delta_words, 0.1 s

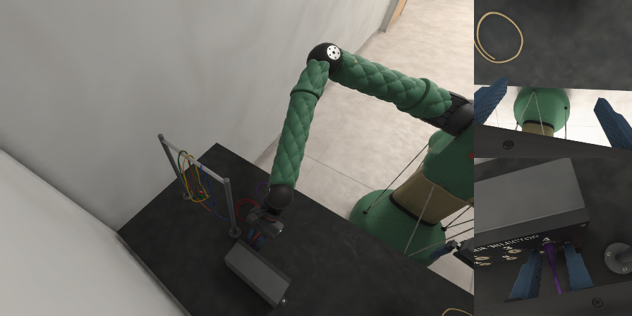R 16 781 231, -40 77 -50, -77 0 63, 29. L 549 666 119, 0 100 0, -65 0 76, 110. Base. Camera 849, -4 79 62, 100 5 0

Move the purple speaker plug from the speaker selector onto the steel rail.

R down 1 tipaway 0 L right 0 B500500500
